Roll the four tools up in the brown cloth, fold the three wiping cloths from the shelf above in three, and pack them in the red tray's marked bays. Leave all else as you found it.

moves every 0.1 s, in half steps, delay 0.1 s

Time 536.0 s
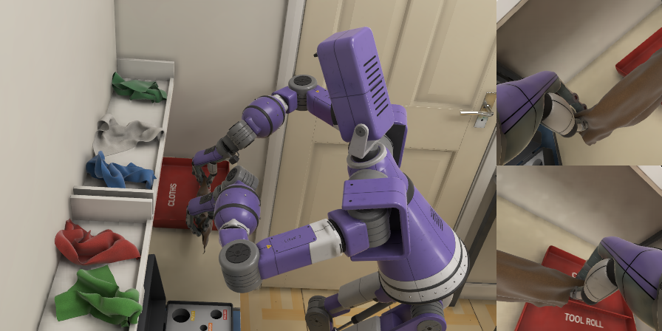C536 R489787615500600500402500520002t514533625i517550625m505548626r488547622e565728664 L491788563500600500599500490000t515462624i526450626m503450625r488453622e517743483

R497500561500504500500e530490518 L499500560500504500500e488496555
R497500559500504500500 L498500557500506500500e490496553
R497500559 L499502560e493500552
R497500559500504500500 L498498557502504500500
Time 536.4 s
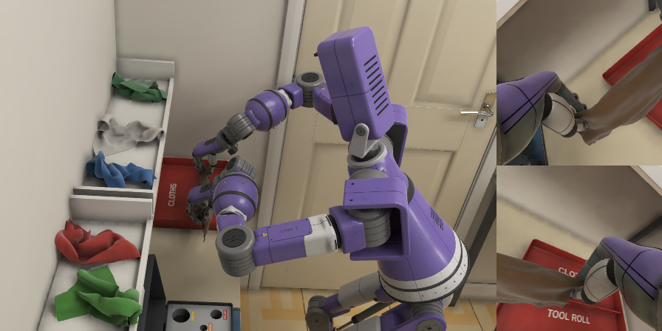C536 R489788627500600500403500523002t514533625i517550625m505548626r488547622e571727668 L490788575500600499599499487000t515462624i526450626m503450625r488453622e515743495

R498498557 L498498557502504500500
R497500551 L497498551502506500500
R497500545502502500500 L499500543
R498500531 L498500531
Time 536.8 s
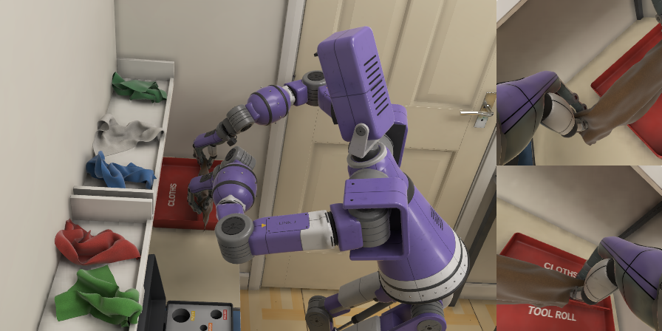C536 R488788638500600500403500524002t514533625i517550625m505549626r488547622e576726671 L490788587500600500599500483000t515462624i526450626m503450625r488453622e514743506

R500500523500502500500 L500500523500502500500
hold
L501498504
hold
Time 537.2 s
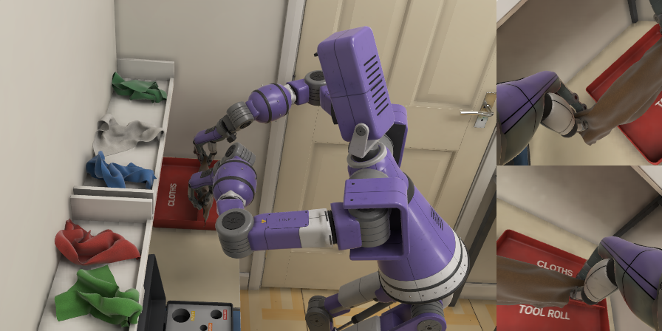C536 R488788642500600500403500525002t513533625i517550625m505549626r488547622e578727672 L490788591500600500598499483000t515462624i526450626m503450625r488453622e514743510

hold
hold
hold
hold
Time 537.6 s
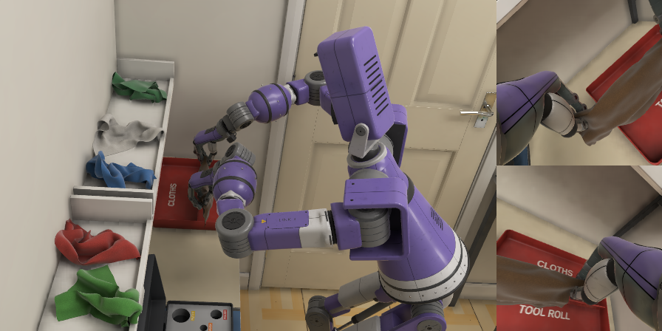C536 R488788642500600500403500525002t513533625i517550625m505549626r488547622e578727672 L490787591500600500598500483000t515462624i526450626m503450625r488453622e514743510

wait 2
R500498502 L500500502
R500500508500502500500 L499500506
R498500514 L498500514
R498502522500502500500 L498502522500502500500
R498500531500504500500 L498502531
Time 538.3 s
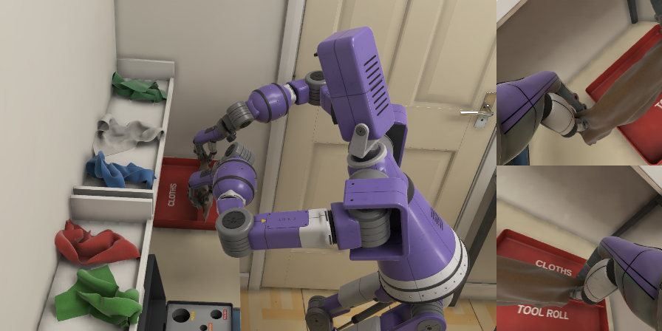C536 R488788643500600500403500526002t513533625i517550625m505549626r488547622e578727672 L490788592500600500599500483000t515462624i526450626m503450625r488453622e514743511

R498502539 L497502536500504502500e502494533
R500502541500504500500 L498500541e503492536
R499502543500506500500 L497500543502504500500e505494538
R498500541 L497502543e507498537
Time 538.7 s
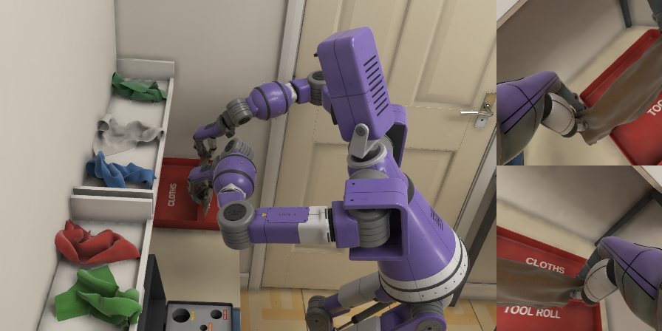C536 R488788650500600500404500528002t513533625i517550625m505549626r488547622e580727673 L489788599500600499598500481000t515462624i526450626m503450625r488453622e515743518

R498502541502504500500 L498504541500504500500e507498537
R498504539502504500500 L498506539
R498516532500504500500 L498516531
R498528522e498502500 L497528520502502500500
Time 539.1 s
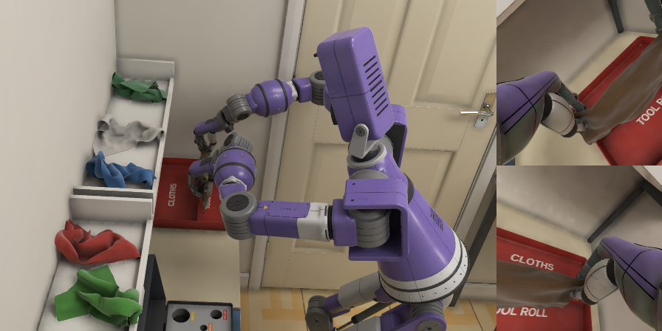C536 R488789659500600500405500531002t513533625i517550625m505549626r488547622e582727673 L489789607500600500598500478000t515462624i526450626m503450625r488453622e517742526

R499538510500502500500 L498538510
R499538504 L499540504
R500536502 L500534502
R500530502 L500530502
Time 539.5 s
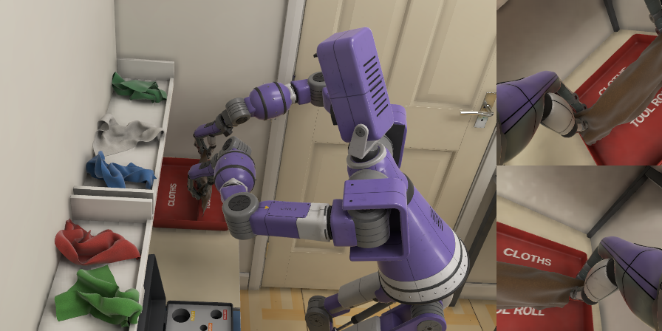C536 R487795661500600500405500533002t513533625i517550625m505549626r488547622e581728673 L488795610500600500597500478000t515462624i526450626m503450625r488453622e518746529

R500524502 L500522502
R500516500 L500516500
R500508500 L500510498
hold
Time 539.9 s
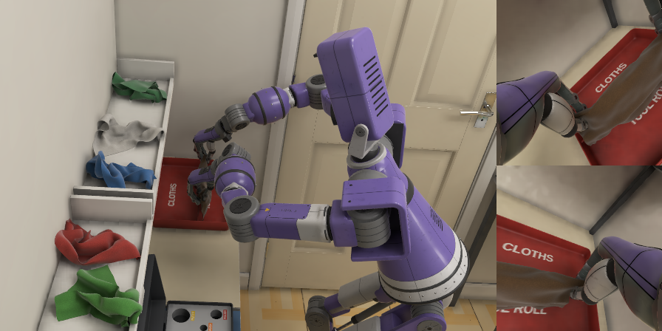C536 R487801662500600500406500533002t513533625i517550625m505549626r488547622e581730672 L488801611500600500597500477000t515462624i526450626m503450625r488453622e519748529

L500500500
hold
hold
hold
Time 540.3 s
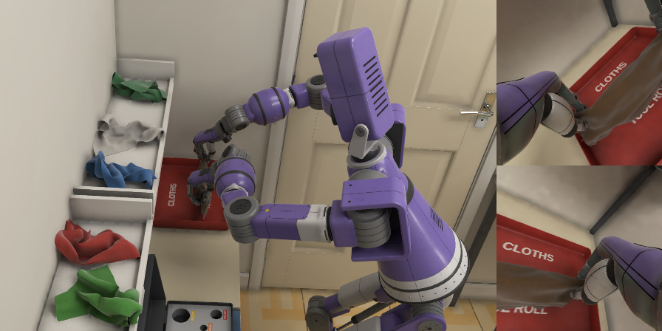C536 R487801662500600500406500533002t513533625i517550625m505549626r488547622e580730672 L488801611500600500597500478000t515462624i526450626m503450625r488453622e519749529

hold
hold
hold
hold
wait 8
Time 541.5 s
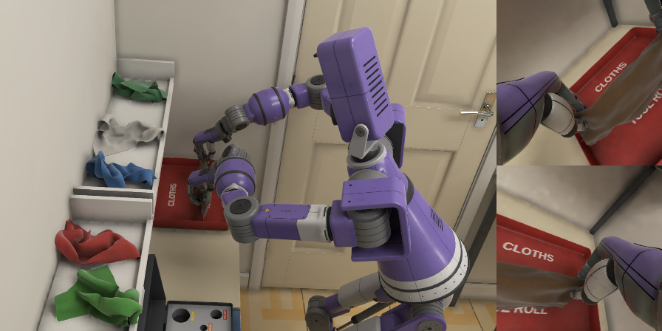C536 R487801662500600500406500533002t513533625i517550625m505549626r488547622e580730672 L488801611500600500597500478000t515462624i526450626m503450625r488453622e519749529

hold
hold
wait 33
R502504500 L502502500
R506508501 L506506501
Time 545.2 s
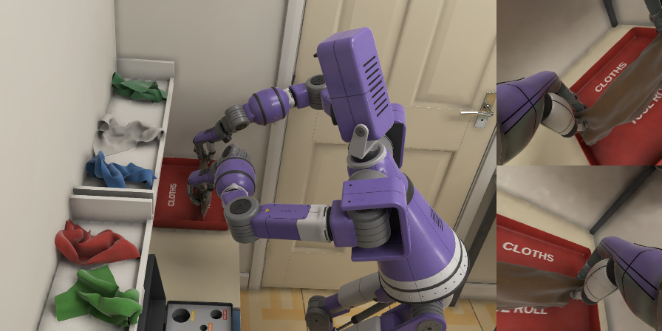C536 R487801662500600500406500533002t513533625i517550625m505549626r488547622e580730672 L488801611500600500597500478000t515462624i526450626m503450625r488453622e519749529

R510512501 L510512501
R512514501 L514514502
R516516502 L516518502e503504503
R517518504 L518520503
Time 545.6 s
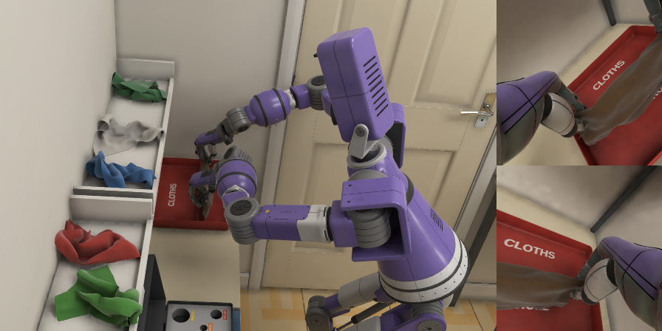C536 R489803662500600500405500533002t513533625i517550625m505549626r488547622e582731673 L490803611500600500597500478000t515462624i526450626m503450625r488453622e520750529

R517520504 L518520503
R516522502 L518520503
R518522503 L516520502
R518520503 L518520503
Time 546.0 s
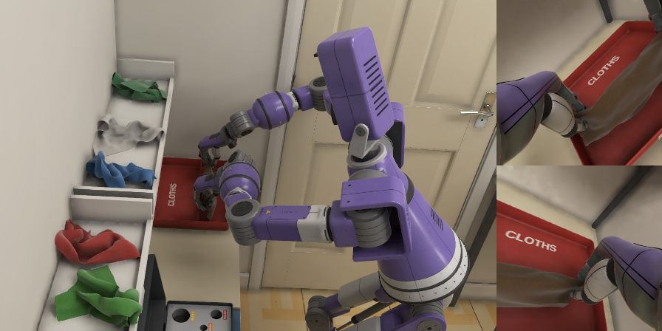C536 R492807663500600500405500533002t513533625i517550625m505549626r488547622e584732673 L493807611500600500597500478000t515462624i526450626m503450625r488453622e521752530

R517518504 L518520503
R516520502500498500500 L517520504
R514518502 L514518503
R512514501 L512514501500498500500
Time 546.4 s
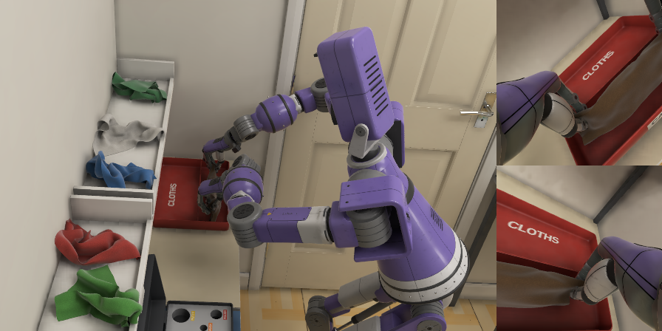C536 R496811663500600500405500532002t513533625i517550625m505549626r488547622e586733674 L497811612500600500597500478000t515462624i526450626m503450625r488453622e523754530

R510510501 L510510501
R508508502 L508508502
hold
hold
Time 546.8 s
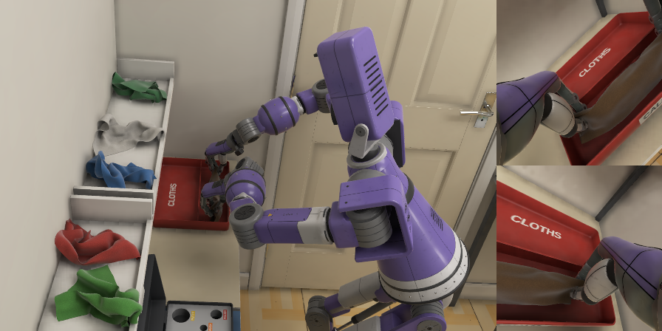C536 R498814663500600500405500532002t513533625i517550625m505549626r488547622e588734674 L499814612500600500598500478000t515462624i526450626m503450625r488453622e524756531

hold
hold
hold
R500502500 L500502498
R500508500 L500506498
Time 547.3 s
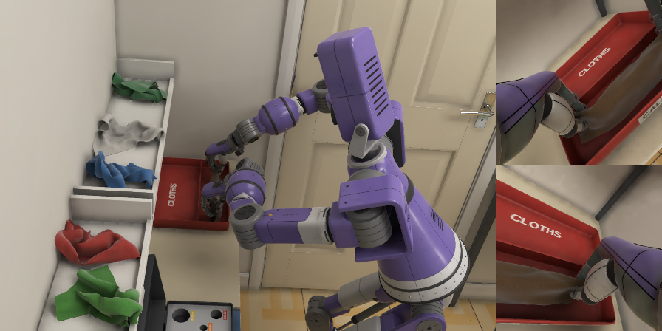C536 R498814663500600500405500532002t513533625i517550625m505549626r488547622e588734674 L499814612500600500598500478000t515462624i526450626m503450625r488453622e524756531

R500512500 L500512500
R500512500500502502500 L500512502498502500500
R498512500 L500512502
R498512500 L500512500
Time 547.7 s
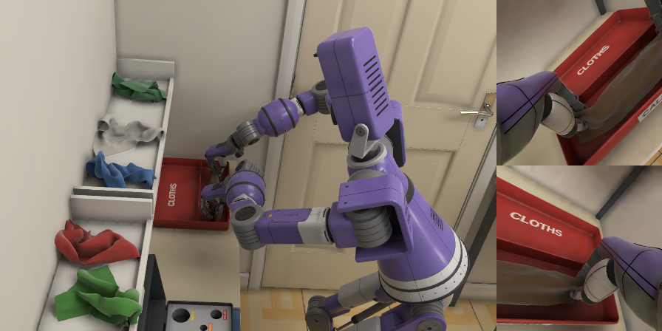C536 R498816663500600500405500533002t513533625i517550625m505549626r488547622e587735674 L499816612500600500597500478000t515462624i526450626m503450625r488453622e524757531

R498512500 L500514500
R500512500 L500512500
R500510500 L500510500
hold
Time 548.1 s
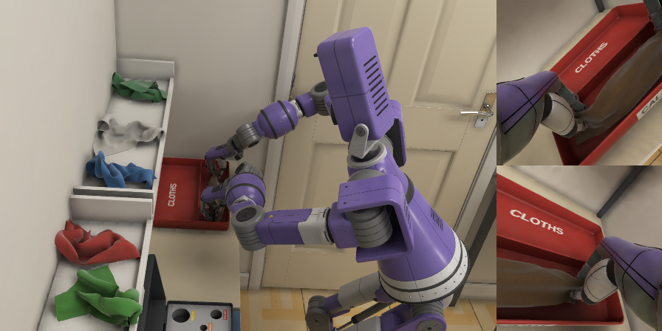C536 R498818663499600500405499533002t513533625i517550625m505549626r488547622e586736673 L499819612500600499597500478000t515462624i526450626m503450625r488453622e525758532

hold
hold
hold
hold
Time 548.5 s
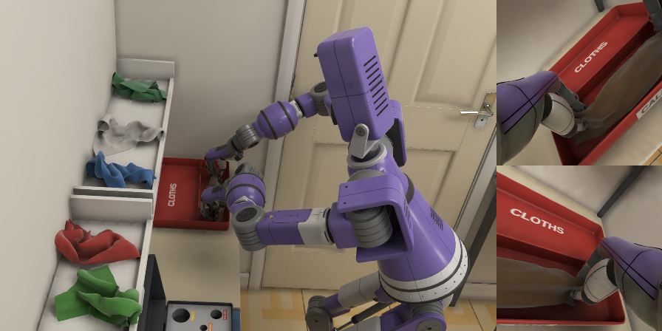C536 R498819663499600500405499533002t513533625i517550625m505549626r488547622e586736673 L499819612500600500597500478000t515462624i526450626m503450625r488453622e525758532

hold
hold
hold
Rt504523492i503489496m500494497r500503500 Lt502481493i494512495m501504498r499498500
Rt503511496i503499499m499505499r500508500 Lt501494497i495501499m501495500r499490501
